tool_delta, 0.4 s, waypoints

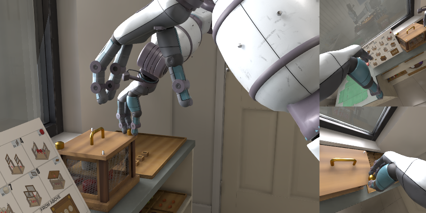R -90 355 1218, 2 100 -4, -55 5 83, 17, tips 21 39 153, 34 77 155, 9 76 154. L -26 133 664, 0 100 -1, 94 0 -33, 119, tips 21 14 152, 30 -130 154, 6 -130 154. Base. Camera 543, 0 23 97, 100 0 0

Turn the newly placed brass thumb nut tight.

R501500500499502590485t503509498i499494498m500497499 L500500500500500500500 B500500500
